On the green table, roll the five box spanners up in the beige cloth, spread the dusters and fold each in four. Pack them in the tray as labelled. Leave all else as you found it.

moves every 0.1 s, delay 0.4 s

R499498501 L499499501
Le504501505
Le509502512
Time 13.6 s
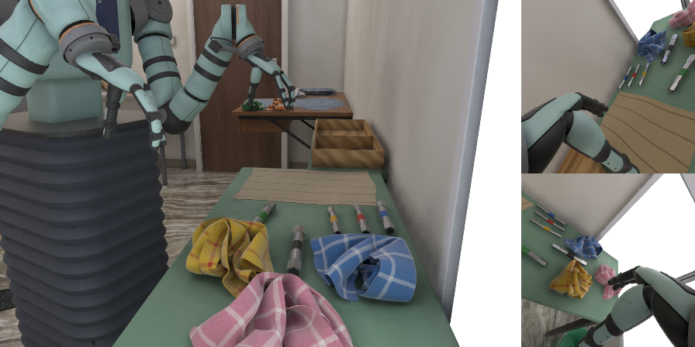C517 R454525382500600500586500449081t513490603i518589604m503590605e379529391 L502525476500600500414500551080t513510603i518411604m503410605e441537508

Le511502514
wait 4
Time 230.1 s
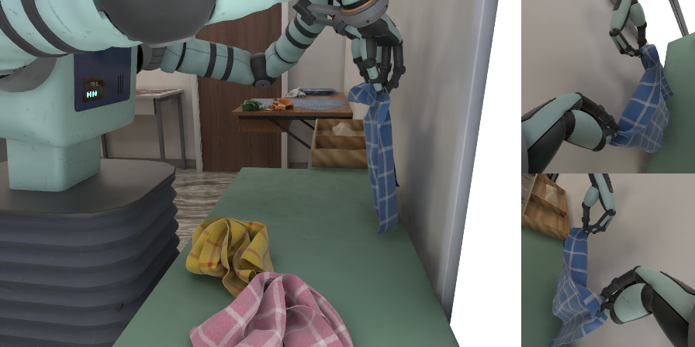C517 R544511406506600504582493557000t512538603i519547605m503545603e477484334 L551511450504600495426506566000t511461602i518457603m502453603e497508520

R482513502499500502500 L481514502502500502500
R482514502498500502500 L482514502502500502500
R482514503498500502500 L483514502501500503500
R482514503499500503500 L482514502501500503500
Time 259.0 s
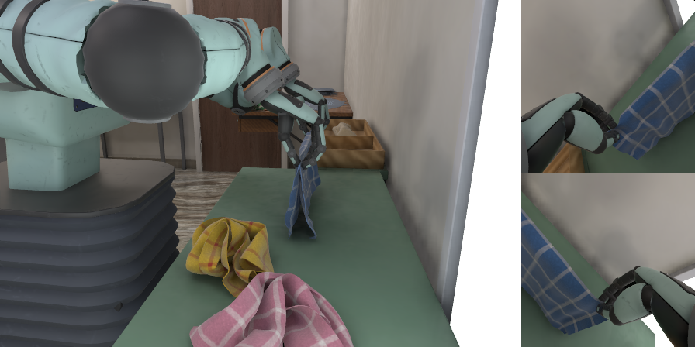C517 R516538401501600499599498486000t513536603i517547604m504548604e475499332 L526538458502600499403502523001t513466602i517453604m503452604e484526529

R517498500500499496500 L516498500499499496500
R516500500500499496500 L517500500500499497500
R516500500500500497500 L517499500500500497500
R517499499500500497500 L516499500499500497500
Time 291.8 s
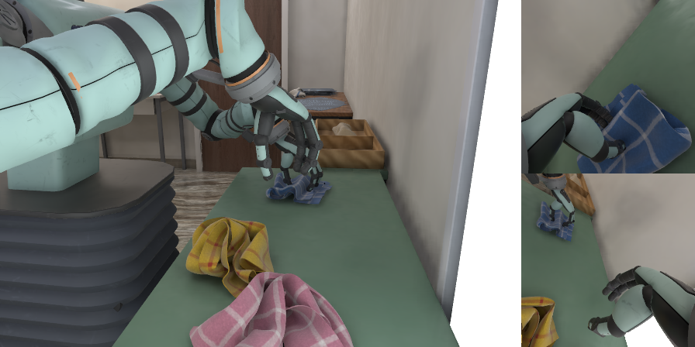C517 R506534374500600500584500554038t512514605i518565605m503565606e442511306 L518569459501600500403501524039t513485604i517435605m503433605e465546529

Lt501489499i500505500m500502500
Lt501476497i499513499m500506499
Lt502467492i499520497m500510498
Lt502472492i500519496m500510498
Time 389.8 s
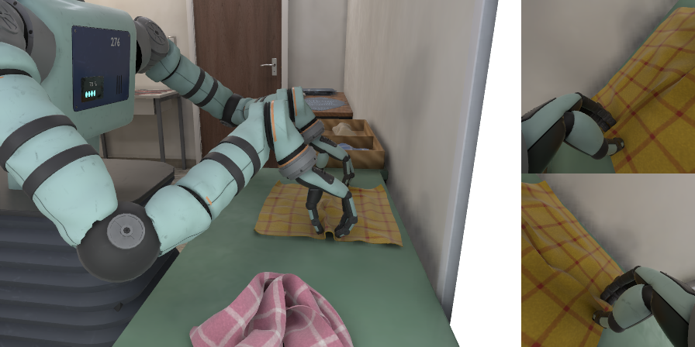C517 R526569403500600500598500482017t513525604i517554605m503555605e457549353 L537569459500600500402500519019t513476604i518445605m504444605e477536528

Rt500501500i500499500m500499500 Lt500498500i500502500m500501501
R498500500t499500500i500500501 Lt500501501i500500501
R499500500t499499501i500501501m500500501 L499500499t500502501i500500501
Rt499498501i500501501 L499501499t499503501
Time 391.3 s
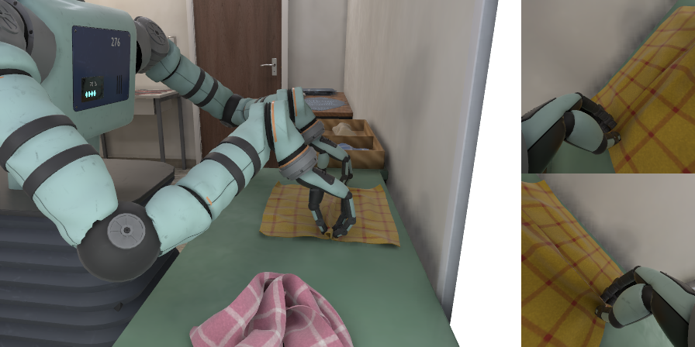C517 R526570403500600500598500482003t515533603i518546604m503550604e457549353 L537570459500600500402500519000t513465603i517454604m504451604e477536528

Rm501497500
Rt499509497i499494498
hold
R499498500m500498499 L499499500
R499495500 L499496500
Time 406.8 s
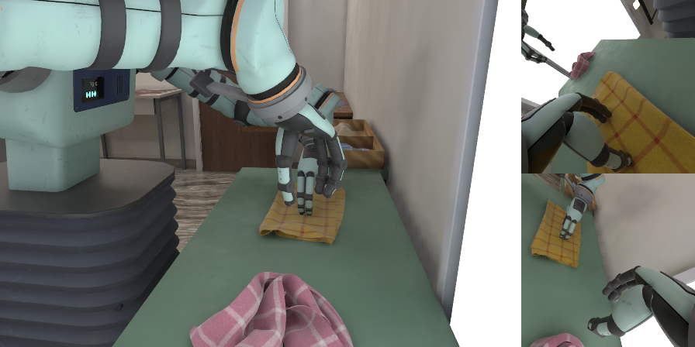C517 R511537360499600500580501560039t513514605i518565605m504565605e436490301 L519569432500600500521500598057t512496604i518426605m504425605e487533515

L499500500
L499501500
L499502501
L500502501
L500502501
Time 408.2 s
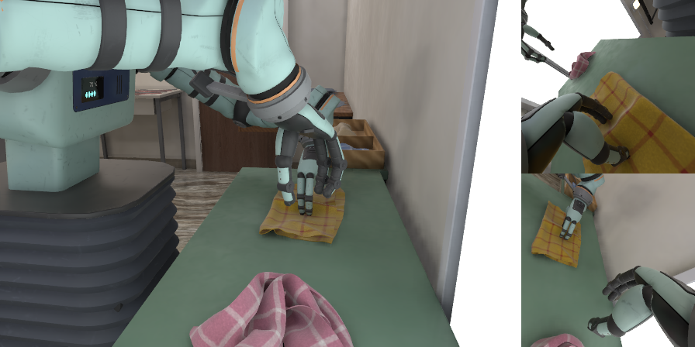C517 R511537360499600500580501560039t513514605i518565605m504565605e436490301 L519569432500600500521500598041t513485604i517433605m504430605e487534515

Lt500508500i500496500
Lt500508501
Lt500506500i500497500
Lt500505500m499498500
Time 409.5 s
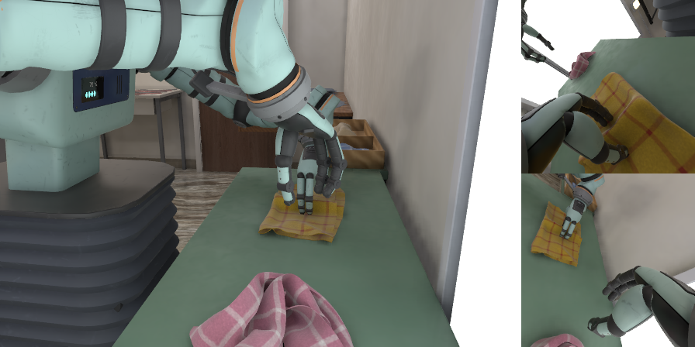C517 R511537360499600500580501560039t513514605i518565605m504565605e436490301 L519569432500600500521500598031t513481604i517438605m503435604e487534514

Lt499512502i500493501m500496501
Lt499513502i500492501m500495501
Lt500512502i500492502
Lt500511501i500493501m500496501
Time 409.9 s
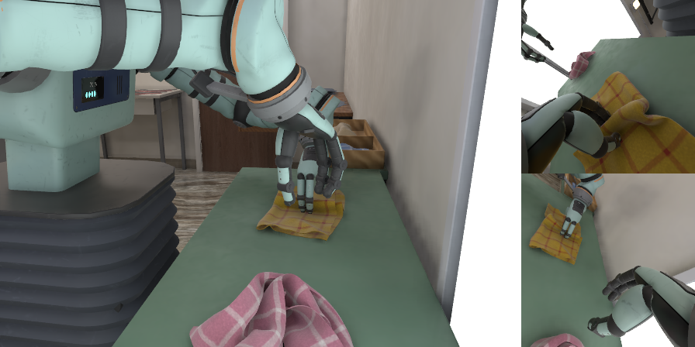C517 R511537360499600500580501560039t513514605i518565605m504565605e436490301 L519570432500600500521500598016t513472602i517445604m503441604e487534514

Lt500509501i501494501m500497501
L500502501t500507501
L500501501t500497500i500500501m500500501
Lt501487498i500507499m500503499
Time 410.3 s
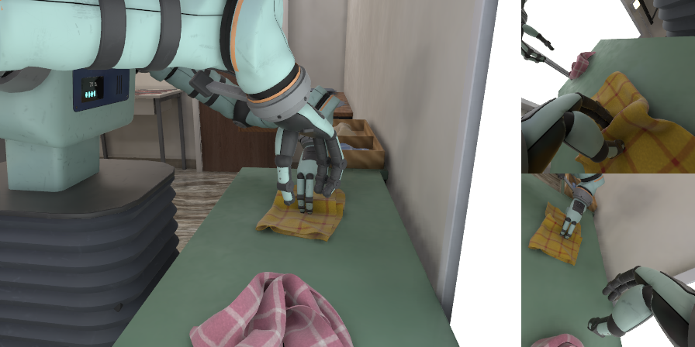C517 R511537360499600500580501560039t513514605i518565605m504565605e436490301 L519569432500600500521500598033t513483604i517439605m503437605e487534514

Lt501478495i499513497m500506498
Lt502477494i499515496m500508498
Lt502482495i499512497m500507499
L499500501t501494499i500506499
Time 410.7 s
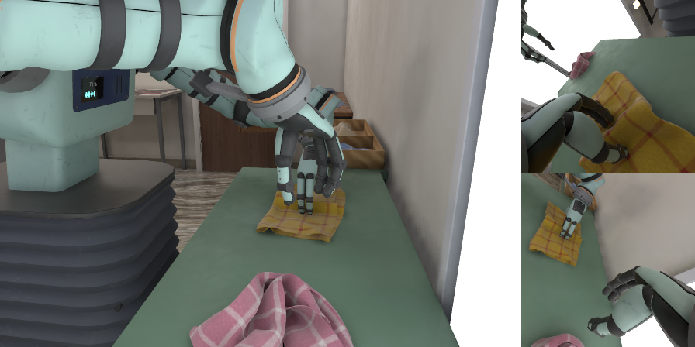C517 R511537360499600500580501560039t513514605i518565605m504565605e436490301 L519569432500600500521500598036t513485605i518437606m503436605e487534514

L498501501t500501501i500502500
Lt500504502i500501500m500500501
Lt500506503i500500501
Lt500507503i500499501
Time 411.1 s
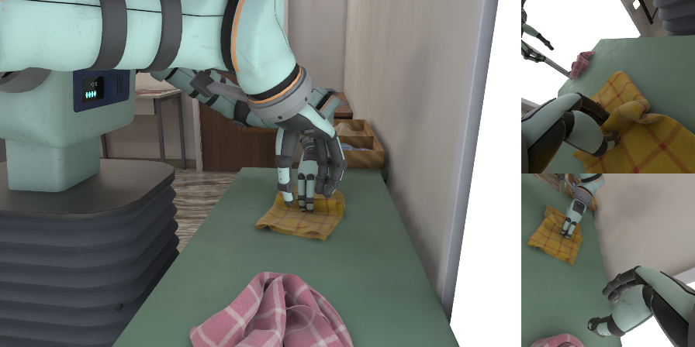C517 R511537360499600500580501560039t513514605i518565605m504565605e436490301 L520570432500600500521500598004t514464600i517449603m503445603e487534514

Lm500499501
Lt500505502
Lt500504501i501498501
Lt500504501m500499501
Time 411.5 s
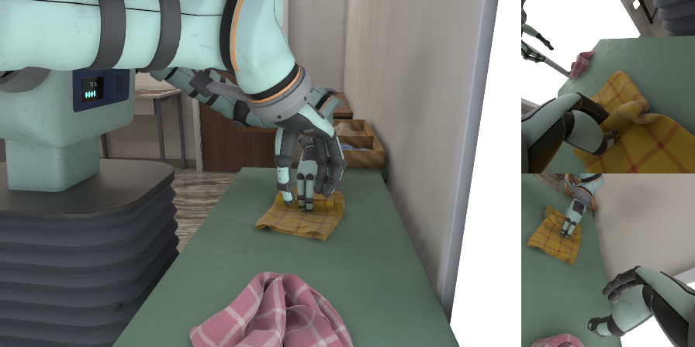C517 R511537360499600500580501560039t513514605i518565605m504565605e436490301 L519570431500600500521500598006t513466602i517449604m503446604e487534514

hold
Lt500504501i500497501
hold
Lt500501501i500499501m500500501
Lt500496499i500502500m500501500
L500501501t501492498i500505499m500503500
Lt501492497m500503499
L499500501t501493498i500504499
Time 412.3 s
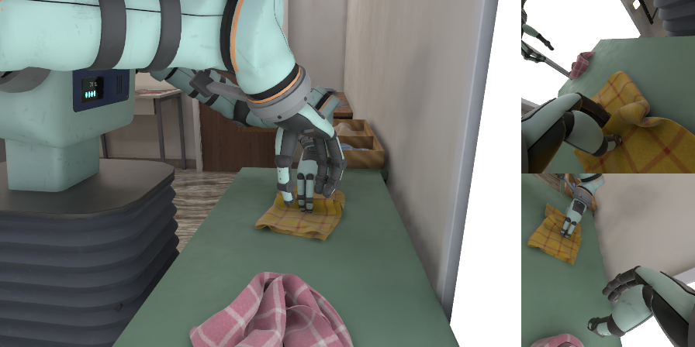C517 R511537360499600500580501560039t513514605i518565605m504565605e436490301 L519569431500600500521500598010t513471603i517449604m504446604e487534514

Li500504499m500502500
hold
L499501501t500495499
Li500504499m500502500
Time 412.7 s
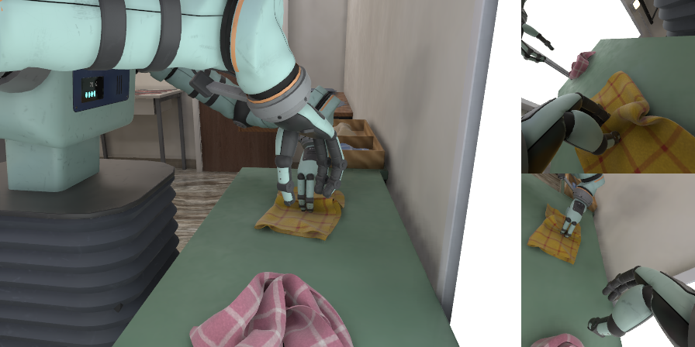C517 R511537360499600500580501560039t513514605i518565605m504565605e436490301 L519569431500600500521500598002t513466602i518452604m504449604e487534514

L499500501t500494499
Lt501494498i499505498
Lt501493498m500502499
Li499506498m500503499
hold
Li500506498
L499499501
L499496502
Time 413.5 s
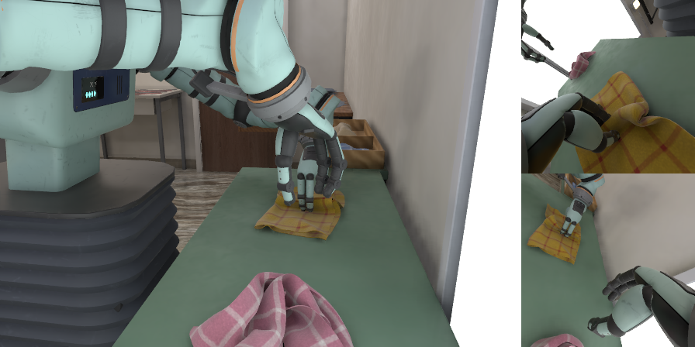C517 R511537360499600500580501560039t513514605i518565605m504565605e436490301 L519569431500600500521500598001t513465603i517452604m503450604e487534514

L499493502
L499490501i500507498
L499488501
L499483501
L500479501500499501500t500492497m500503499
L500478502500498501500
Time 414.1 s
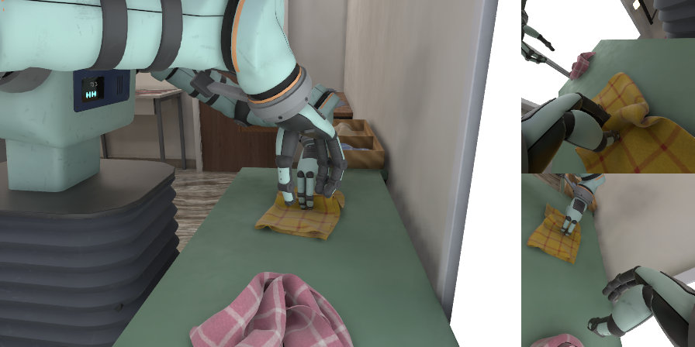C517 R511537360499600500580501560039t513514605i518565605m504565605e436490301 L519568432500600500521500598001t513465603i517452605m503451604e488532515

L499478501500498500500
L499478501
L499477502499499500500
L499478501499498500500
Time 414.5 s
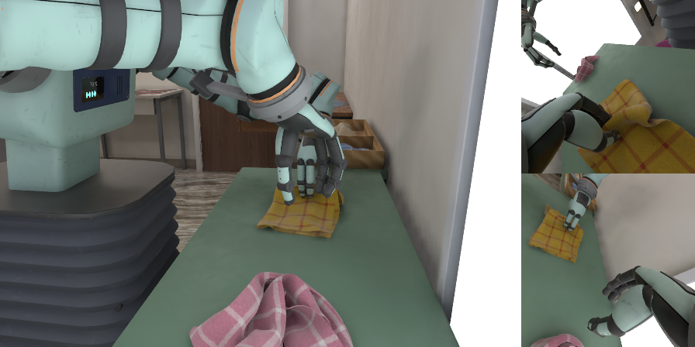C517 R511537360499600500580501560039t513514605i518565605m504565605e435490301 L519559432499600500519500598001t513465603i518452605m503451604e490528516

L500479502500495500500
L502481505500490500500
L504482508500486500500
L504482509500484501500
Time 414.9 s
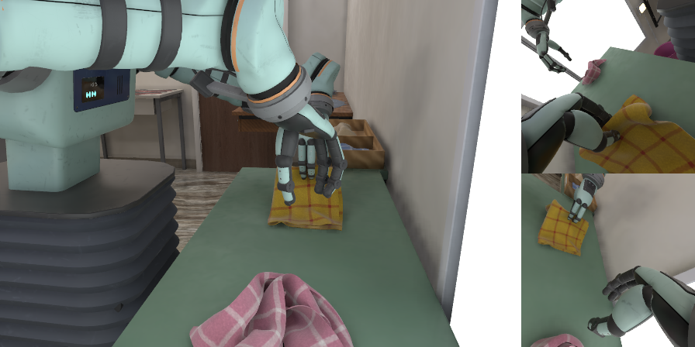C517 R511537360499600500580501560039t513514605i518565605m504565605e435490301 L519550432500600500517500599001t513465603i518452605m503452604e493522518

L505482508500483501500
L505483508500483500500e499492508
L504483508500483499500t501492497
L504483508500483500500
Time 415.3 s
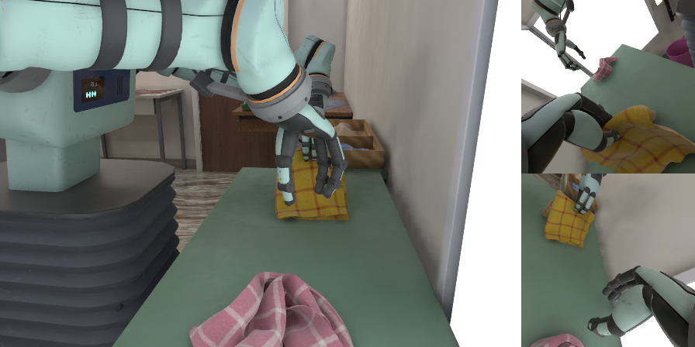C517 R511537360499600500580501560039t513514605i518565605m504565605e435490301 L521543435500600500500500600001t513465603i518452605m503452604e493517522

L506485508500484500500
L511492508499484499500
L515497508499483498500
L516499508499483499500
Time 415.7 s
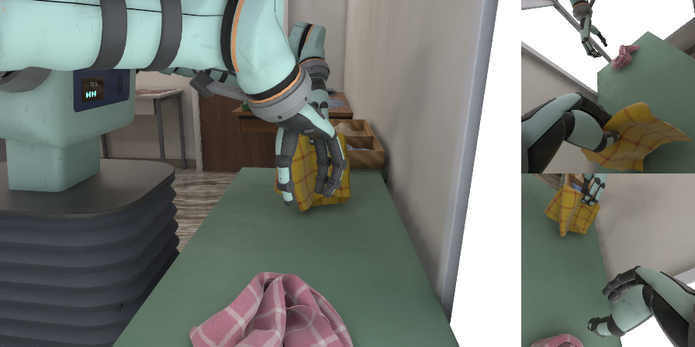C517 R511537360499600500580501560039t513514605i518565605m504565605e435490301 L523536438500600500473500596001t513465603i518452605m503452604e493512526

L516499508499484499500
L516499508499483498500
L516499508499483498500
L516500508499483498500
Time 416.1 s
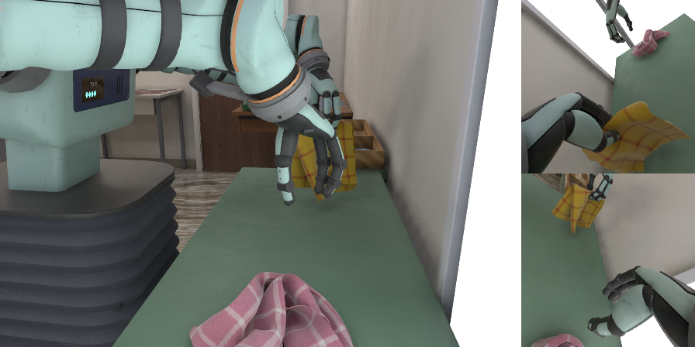C517 R511537360499600500580501560039t513514605i518565605m504565605e436490301 L529533441501600499450501586001t513465603i518452605m503452604e492510528

L516500507499483498500
L516499507499484498500
L516499508499484498500
L516499508499483498500
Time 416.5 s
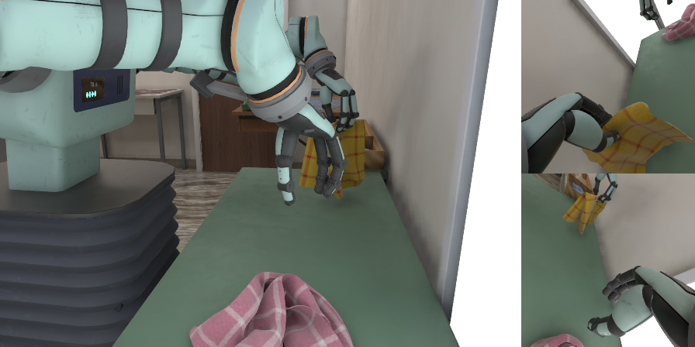C517 R511537360499600500580501560039t513514605i518565605m504565605e436490301 L538533445503600498427504568001t513465603i518452605m503452604e492509528

L515499507499483498500
L515499507499483498500
L516499507499483498500
L516499507499483498500
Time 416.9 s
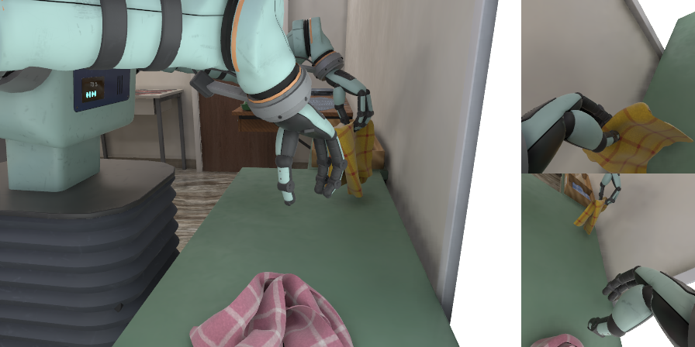C517 R511537360499600500580501560039t513514605i518565605m504565605e436490301 L546534448506600497412507547001t513465603i518452605m503451604e493508527

L513499507500486498500
L506498504500493499500
hold
hold
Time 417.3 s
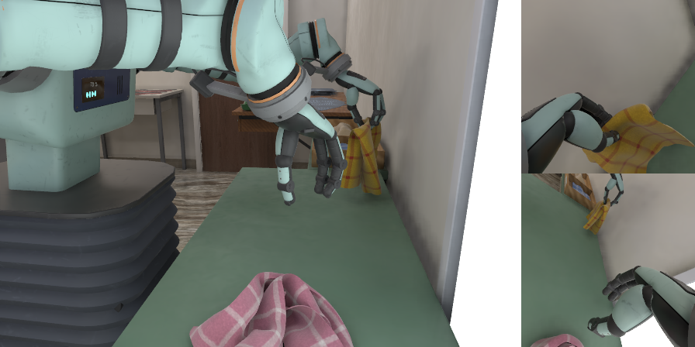C517 R511537360499600500580501560039t513514605i518565605m504565605e435490301 L553534451509600497404509525001t512465603i518452605m503451604e495508524

hold
hold
hold
hold
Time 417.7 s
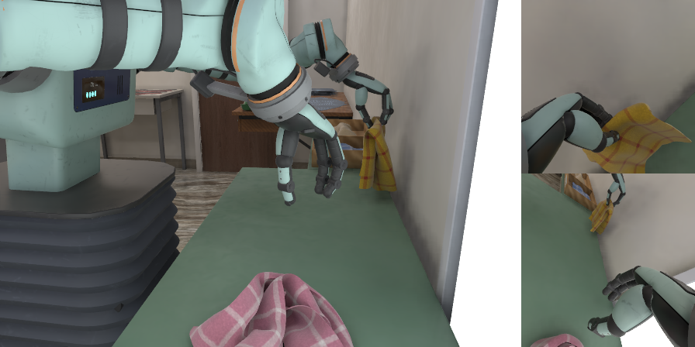C517 R511537360499600500580501560039t513514605i518565605m504565605e435490301 L555534452510599498402510516001t512465603i518452605m503451604e496508523

hold
hold
hold
hold
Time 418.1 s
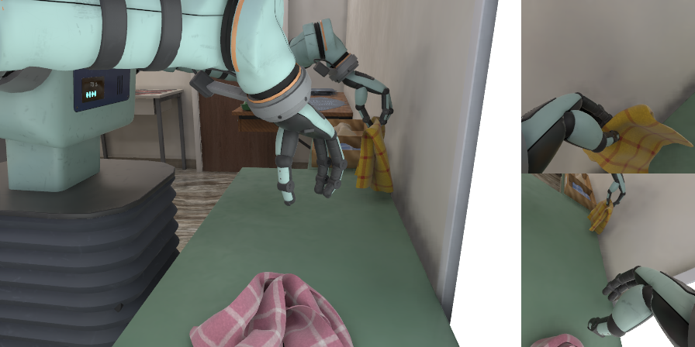C517 R511537360499600500580501560039t513514605i518565605m504565605e435490301 L555534452510599498402510516001t512465603i518452605m503451604e496508523

hold
hold
hold
hold
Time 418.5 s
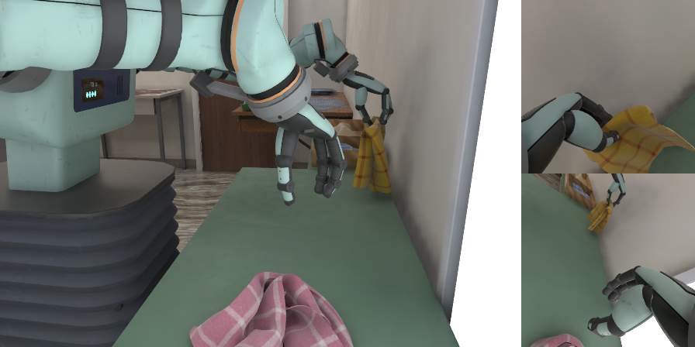C517 R511537360499600500580501560039t513514605i518565605m504565605e435490301 L555534452510599498402510516001t512465603i518452605m503451604e496508523

hold
hold
hold
hold
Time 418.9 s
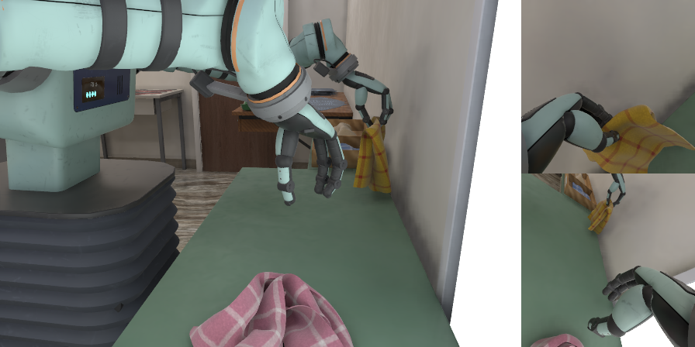C517 R511537360499600500580501560039t513514605i518565605m504565605e435490301 L555534452510599498402510516001t512465603i518452605m503451604e496508523

hold
hold
hold
hold
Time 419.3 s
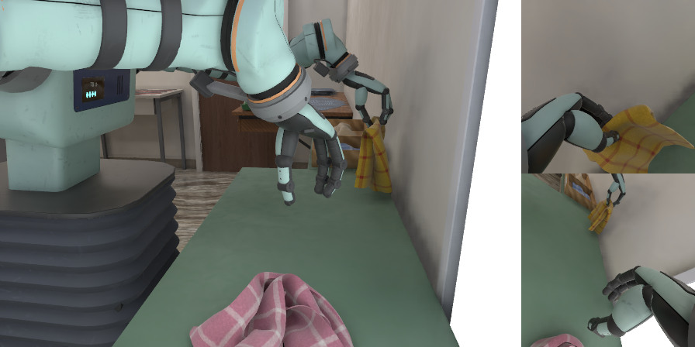C517 R511537360499600500580501560039t513514605i518565605m504565605e435490301 L555534452510599498402510516001t512465603i518452605m503451604e496508523

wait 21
L492503502500499498500
L484507503499498496500
L481507503499497495500
R499498501 L481507503500497496500
L481508503500498496500
L482508503500498496500
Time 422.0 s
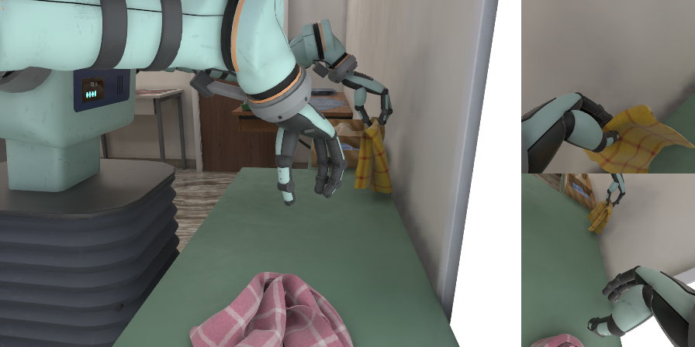C517 R511537360499600500580501560039t513514605i518565605m504565605e435490301 L553535452512599498402512515001t512465603i518452605m503451604e494510525

L482508503499499496500
L482508503499500496500
L482509503500500496500
L482509503500500495500
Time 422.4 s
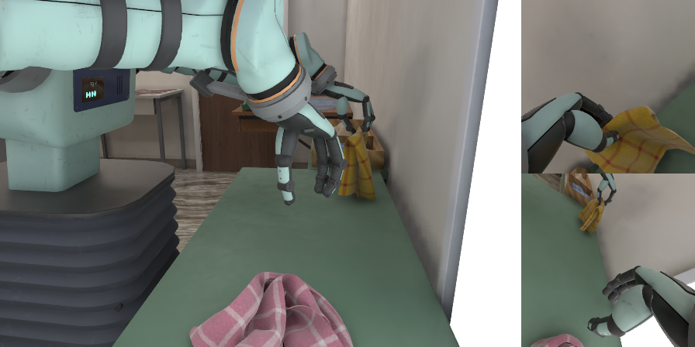C517 R511537360499600500580501560039t513514605i518565605m504565605e436490301 L545539454519598498403520511001t512465603i518452605m503451604e491514528

L482509503500500495500
L482509503500500496500
L483510503499500496500
L483512503499500496500
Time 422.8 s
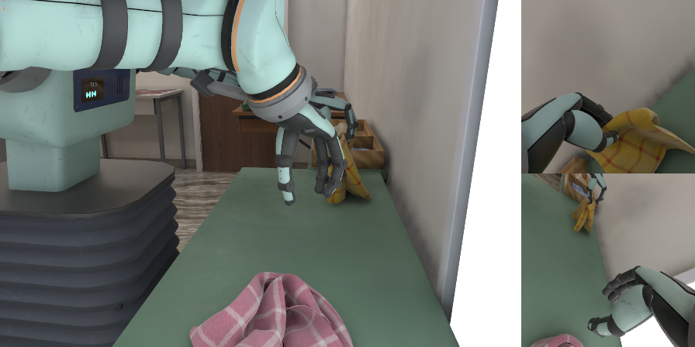C517 R511537360499600500580501560039t513514605i518565605m504565605e436490301 L537544455527596497404527510001t512465603i518452605m503451604e487518531

L482513503500500496500
L482513503500500496500
L482514503500500495500
L482513503499500495500
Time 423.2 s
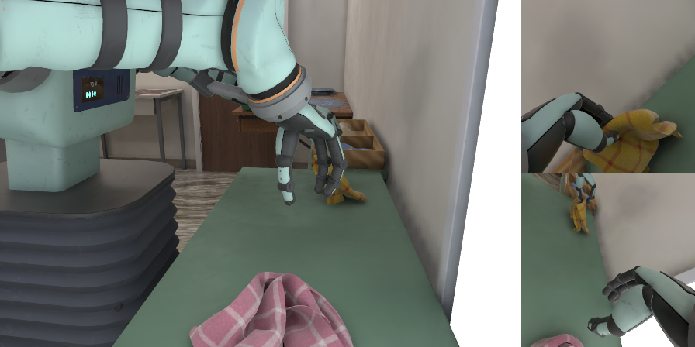C517 R511537360499600500580501560039t513514605i518565605m504565605e436490301 L530549456534594496406534510001t512465603i518452605m503451604e482523534

L482513503499500496500
L482513503500500496500
L484511503500500496500
L486509503500500497500e492505503
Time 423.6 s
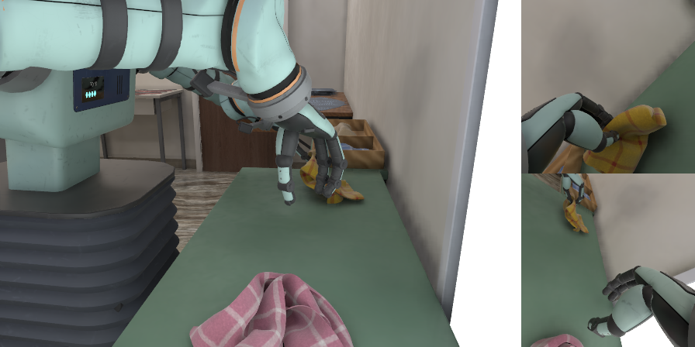C517 R511537360499600500580501560039t513514605i518565605m504565605e436490301 L522555457540591496409541510001t512465603i518452605m503451604e476529536

L487509502499500497500e493504502
L487509502499500497500e492506502
L487508502500500497500e491507501
L487508503500500498500e491506501
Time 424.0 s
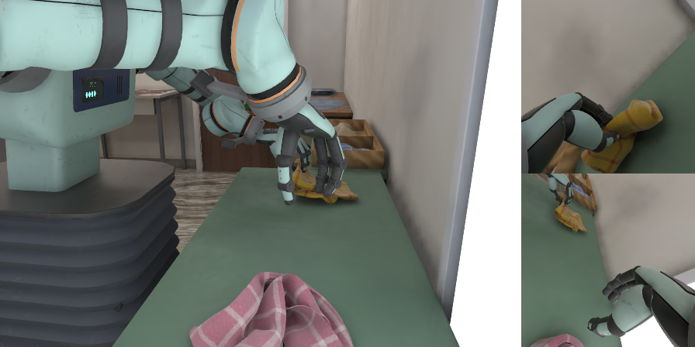C517 R511537360499600500580501560039t513514605i518565605m504565605e436490301 L516561458545589495412546510001t512465603i518452605m503451604e471533538

L486506503500500499500e492505502
L487504503e493504501
L492501501e496502500
Le499501499
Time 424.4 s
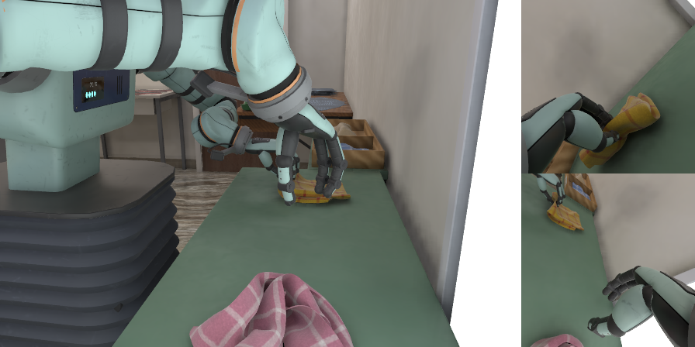C517 R511537360499600500580501560039t513514605i518565605m504565605e436490301 L511564459549587495413549510001t512465603i518452605m503451604e466536539

hold
hold
hold
L499499501
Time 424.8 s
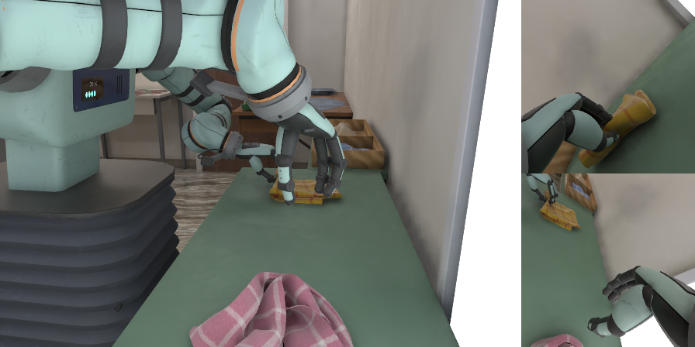C517 R511537360499600500580501560039t513514605i518565605m504565605e436490301 L507566460549587495414550510001t512465603i518452605m503451604e464537539

hold
L498499501500502499500
L496498502500505499500
L494498503499507500500
L493499504499508500500
L494499504500509500500
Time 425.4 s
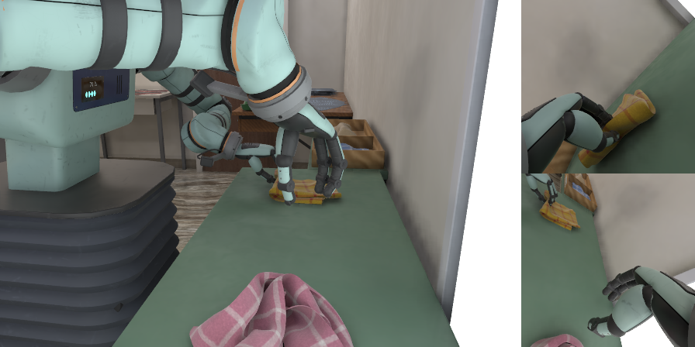C517 R511537360499600500580501560039t513514605i518565605m504565605e436490301 L507566460550587494414550511001t512465603i518452605m503451604e464537540

L494498504500508500500e504479511
L495498503500506500500
hold
hold
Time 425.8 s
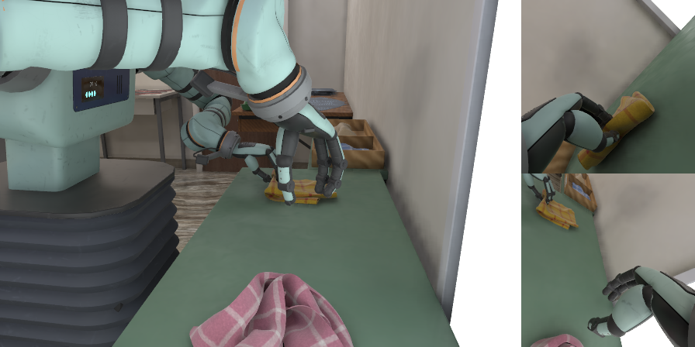C517 R511537360499600500580501560039t513514605i518565605m504565605e436490301 L504566461549586488416550521001t512465603i518452605m503451604e465530545

L499499500
L499499500500500501500
L498499501501501503500t501496499i499505499m500502500
L496499498502503506500t500504501i500499500m500498501e493504502
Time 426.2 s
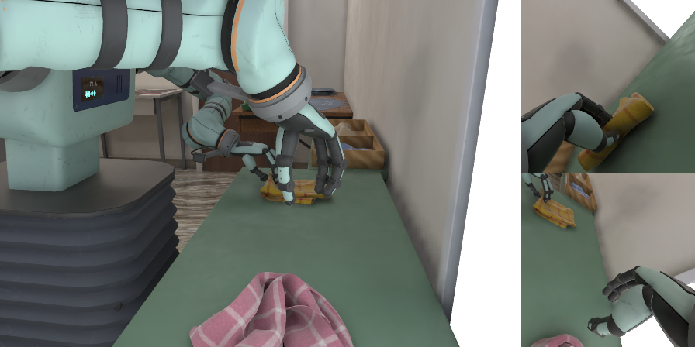C517 R511537360499600500580501560039t513514605i518565605m504565605e436490301 L503566461548586485417550525001t512465603i518452605m503451604e465525547

L495500495502504507500t500508501i500496500m500497500e464531501
L497499500502502506500t500508501i500495500m500496500e438550497
L498498505502501505500t500508500i500494500m500495500e434551488
L498498506502501505500t500504500e442545478
L499499504502502506500t500506500i500495500m500495500e453540470
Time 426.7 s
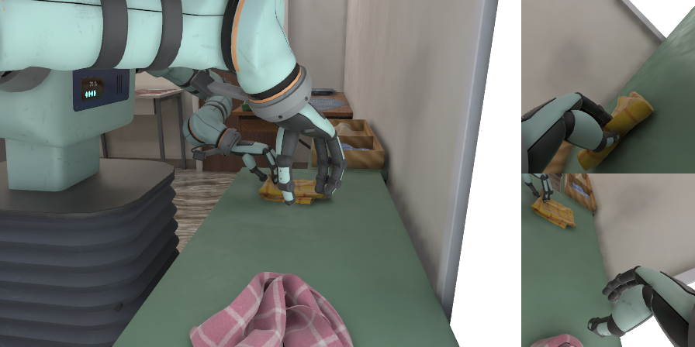C517 R512537360499600500580501560039t513514605i518565605m504565605e436490301 L502567460540590486415543530005t512469604i518451605m503450605e459531548

L499500503503502506500t500504500e463533466
L498500503503503506500t500506500i500495500m500495500e474525468
L497499502503504506500t500504500e486518474
L497499502503504506500t500505500i500495500m500495500e499510484
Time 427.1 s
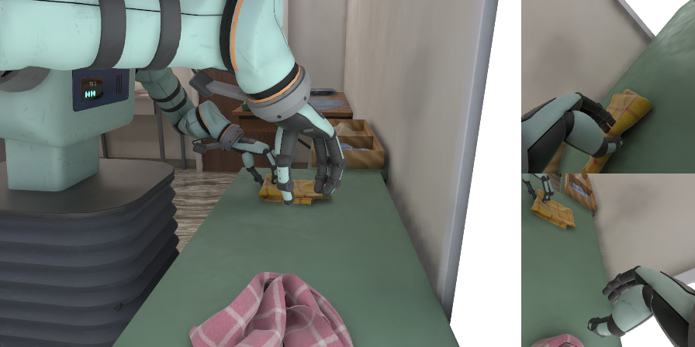C517 R511537360499600500580501560039t513514605i518565605m504565605e436490301 L501567462532594487412535532017t512475604i518446605m503445605e434551540

L497498502503504506500
L497498501503504506500t501505500i500495500m500495500e513500498
L498497501503505507500
L500490502504506506500t500505500i500495500m500495500
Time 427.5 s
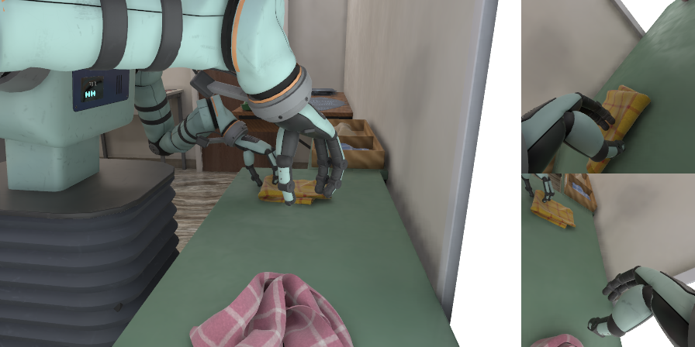C517 R511537360499600500580501560039t513514605i518565605m504565605e436491301 L500567463521597490411523539030t512482604i518440605m503439605e427559529

L502485502504506506500m500497500
L503483501503506506500t500505500i500496500m500496500
L506484501503506506500
L516486503502504504500t500503500i500497500m500497500
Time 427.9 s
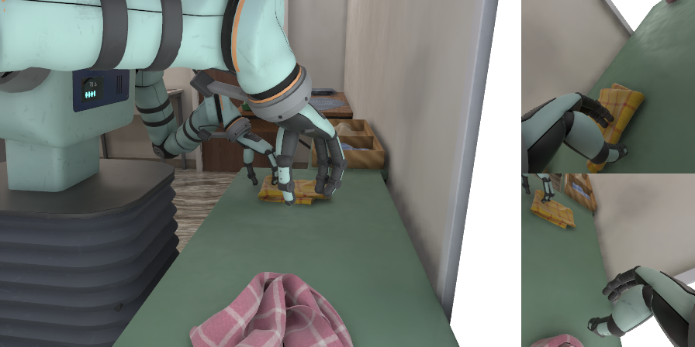C517 R511537360499600500580501560039t513514605i518565605m504565605e436491301 L499566463511599494412513546039t513486604i518435605m503435605e434558529

L525488505502501502500t500503500i500497500m500497500e529491498
L528489505501500502500e527491496
L525490505501500502500
L513494503
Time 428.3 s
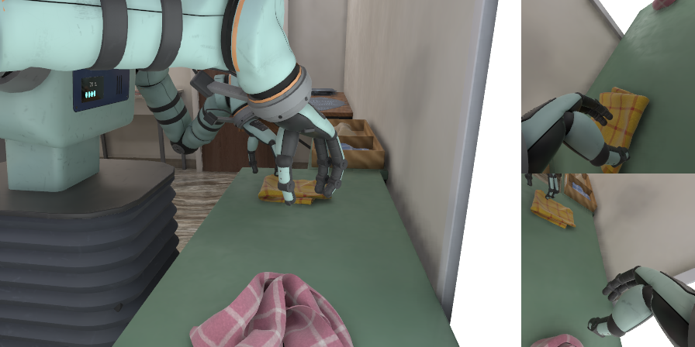C517 R511537360499600500580501560039t513514605i518565605m504565605e436490301 L502560464503600498416503554048t513491604i518431605m503430605e448554531

hold
L499498500
hold
L501499499500498499500t500499500i500501500m500501500
